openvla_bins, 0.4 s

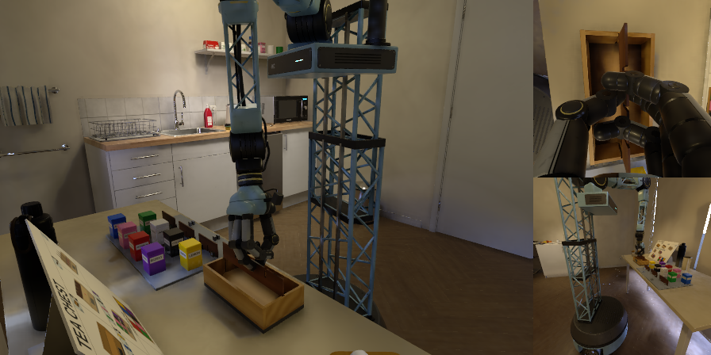R -23 195 745, 9 99 -13, -79 -1 -62, 0, tips 0 -6 173, 30 -15 154, 0 16 177, -30 -23 134. Base. Camera 481, -2 -97 -25

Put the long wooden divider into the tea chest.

128 135 131 126 128 128 0 128 128 128 128 128 128 128 128 128 128 128 128 128 128 128
